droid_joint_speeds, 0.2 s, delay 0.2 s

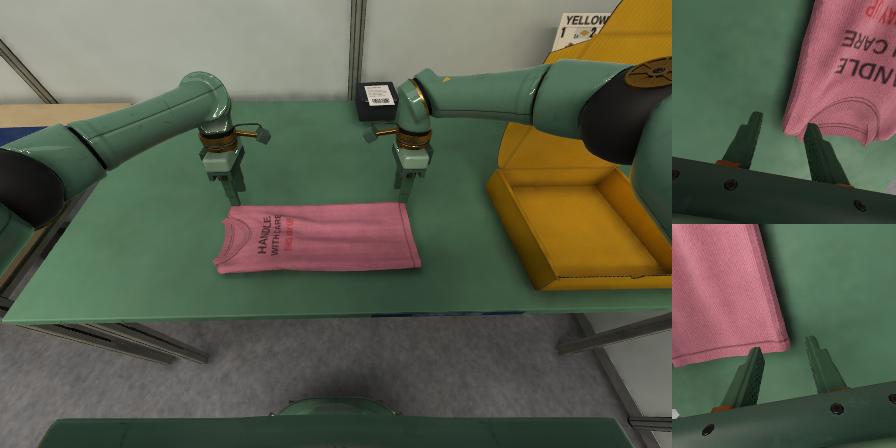R joints 104 14 -123 58 -88 88 -82, 585 -154 49, -17 0 -98, 98 3 -17, 44. L joints 86 29 -83 64 122 -114 -16, 576 229 50, -18 0 -98, -98 -3 18, 44. Torso joints 277. Base. Head 0 54. Camera 164 0 502, 58 0 -81, 0 -100 0

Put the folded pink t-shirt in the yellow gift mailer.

[0.20, 0.16, 0.02, 0.41, -0.13, -0.13, 0.31, 0.60, 0.09, 0.19, 0.02, 0.42, -0.09, 0.05, 0.21, 0.60, -0.001, 0.000, 0.000, 0.00, 0.00, 0.00]
